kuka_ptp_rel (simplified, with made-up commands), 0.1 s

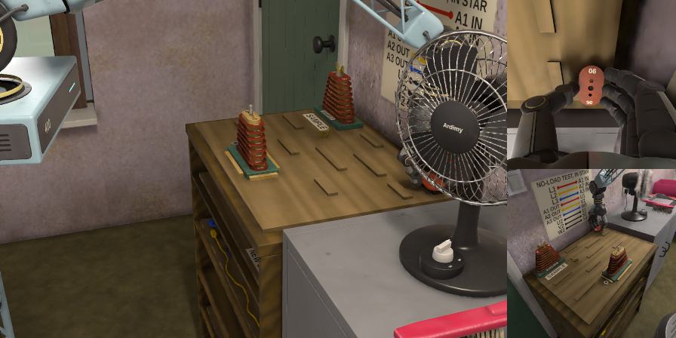R joints -23 68 -21 63 25 52 -13, 904 183 48, 2 1 -100, 98 19 2, 40, tips 0 -34 176, 30 29 178, 0 30 178, -30 29 178. Torso joints 646. Camera 443 -1026 642, 6 90 -42, 100 -7 -1

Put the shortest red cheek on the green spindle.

PTP_REL {A1 -0.19, A2 -0.32, A3 0.01, A4 0.55, A5 0.00, A6 -0.21, A7 0.01}
GRIP(25.4)
